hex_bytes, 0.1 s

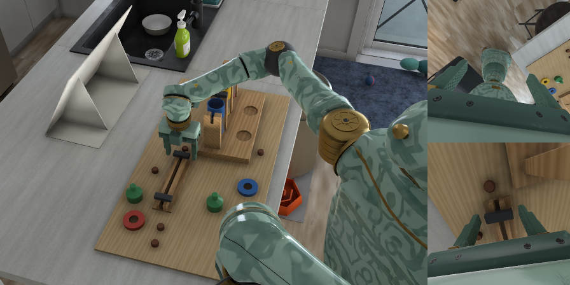R -92 1023 958, 1 100 0, 96 -1 -26, 70. L 47 686 306, 0 100 0, -40 0 92, 110. Base. Camera 1983, 0 71 70, 100 0 0

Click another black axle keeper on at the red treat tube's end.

800800800800800800AC8800800800800800800000800800800
